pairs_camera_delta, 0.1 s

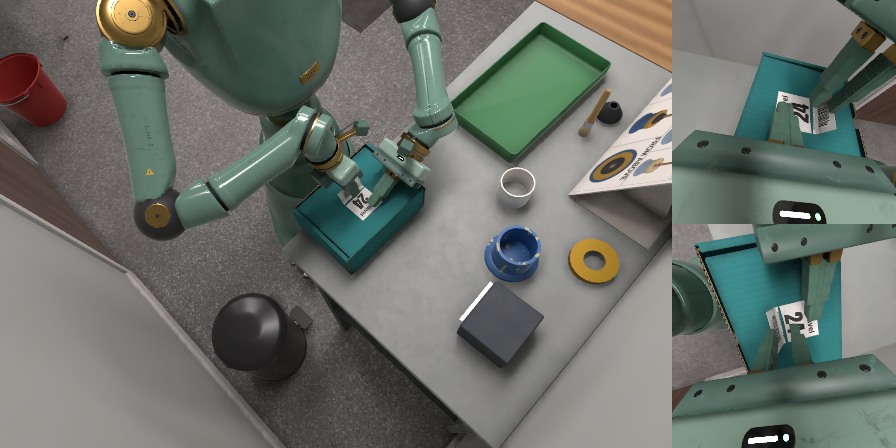R 29 -76 1044, 37 41 83, 66 52 -54, 19. L 81 -50 1048, -57 78 27, -68 -63 37, 0. Base. Camera 1053, -13 -39 -91

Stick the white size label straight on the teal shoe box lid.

R: position x=-3 y=-1 z=+12 rotation rx=+2.2 ry=-2.0 rz=+1.1 grip=+1 | L: position x=+1 y=+1 z=+3 rotation rx=+0.3 ry=+0.2 rz=-0.2 | base forward=+0 left=+0 turn_left=+0.0
